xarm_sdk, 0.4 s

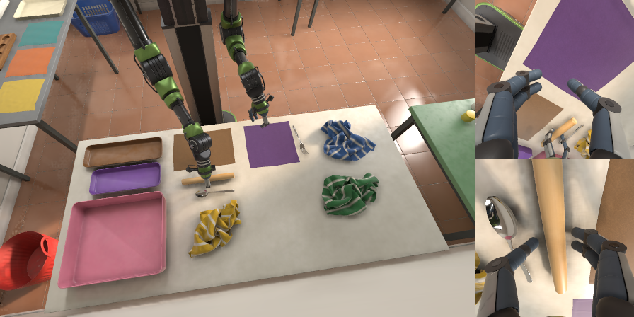R 625 13 22, 1 0 -100, -100 0 -1, 50, tips 0 -34 145, 12 34 147, -12 34 147. L 403 292 132, 0 0 -100, 85 52 0, 40, tips 0 29 146, 12 -28 147, -12 -28 147. Base. Camera 1044 117 1057, -44 5 -90, 13 99 -1
right.set_servo_cartesian([625.3, 12.5, 22.0, -179.6, 0.0, -90.1])
right.set_gripper_position(340)
right.move_thumb(0.0, -34.0, 145.5)
right.move_index(11.5, 33.5, 147.1)
right.move_middle(-11.5, 33.5, 147.1)
left.set_servo_cartesian([403.2, 292.5, 132.2, 179.8, -0.1, 121.3])
left.set_gripper_position(267)
left.move_thumb(0.0, 29.0, 145.5)
left.move_index(11.5, -27.7, 146.6)
left.move_middle(-11.5, -27.7, 146.6)
base.move(0.0, 0.0, 0.0)

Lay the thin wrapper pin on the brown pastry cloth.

right.set_servo_cartesian([625.4, 12.5, 22.2, -179.6, 0.0, -90.1])
right.set_gripper_position(253)
right.move_thumb(0.0, -27.2, 145.5)
right.move_index(11.5, 25.4, 147.1)
right.move_middle(-11.5, 25.4, 147.1)
left.set_gripper_position(268)
left.move_thumb(0.0, 28.8, 145.8)
left.move_index(11.5, -27.6, 146.8)
left.move_middle(-11.5, -27.6, 146.8)
